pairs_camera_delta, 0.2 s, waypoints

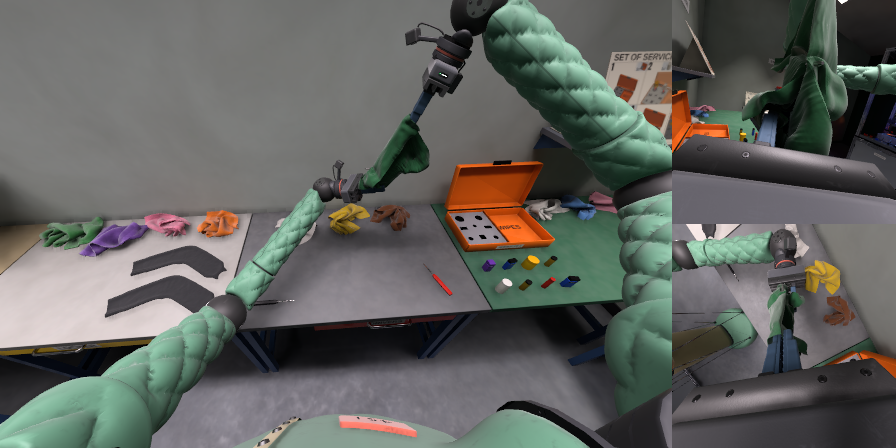R 188 -256 543, -30 63 72, 26 -67 69, 2. L 145 -120 710, 89 1 -45, -35 66 -67, 18. Base. Head -5 44. Camera 1581, 0 -71 -70

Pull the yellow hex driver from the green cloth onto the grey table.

R: position x=+7 y=+4 z=-1 rotation rx=+0.7 ry=-1.7 rz=+1.7 grip=+3 | L: position x=-4 y=-2 z=-3 rotation rx=+0.7 ry=-2.4 rz=+1.3 grip=-9 | base forward=+0 left=+0 turn_left=+0.0
